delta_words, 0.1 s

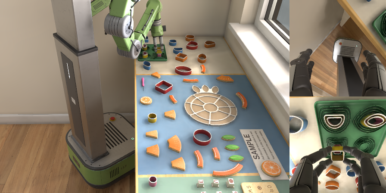R 96 764 1516, 14 99 0, -4 0 100, 27, tips 19 -21 146, 18 21 146, -18 21 146, -18 -22 146. L -174 758 1670, 0 100 0, 70 0 -72, 126, tips 18 74 147, 18 -74 147, -18 -74 147, -18 74 147. Base. Camera 825, 1 60 80, 100 -2 0

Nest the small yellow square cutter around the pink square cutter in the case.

R down 1 near 1 close 15t500502499i500497499m500496499r500503499 L tipaway 0 B500500500
